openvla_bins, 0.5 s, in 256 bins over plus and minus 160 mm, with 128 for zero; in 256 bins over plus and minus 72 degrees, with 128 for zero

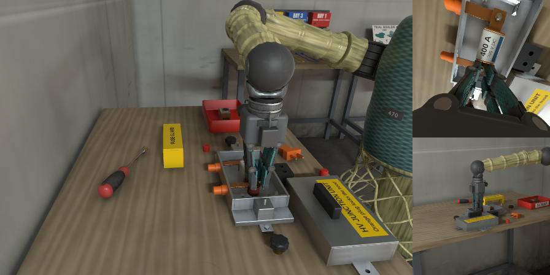R 108 82 627, -2 90 43, 99 -4 12, 13. Base. Camera 409, 2 -90 -44

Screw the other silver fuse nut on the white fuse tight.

133 137 109 128 128 128 30 128 128 128
